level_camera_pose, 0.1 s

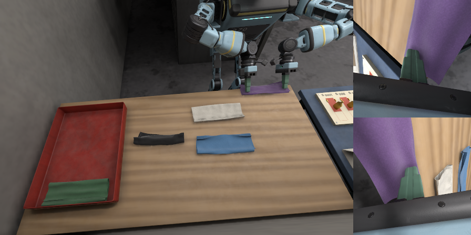R 362 729 597, 7 69 -72, 5 -72 -69, 0. L 567 729 614, 5 69 -72, -6 73 69, 0. Base. Camera 1597, -3 86 51, 100 4 0
R590682399507569428505428431000 L642682403505569428494573569000 B500500500

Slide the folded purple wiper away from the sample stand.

R590683397507569428505428431001 L642683402505569428494572569000
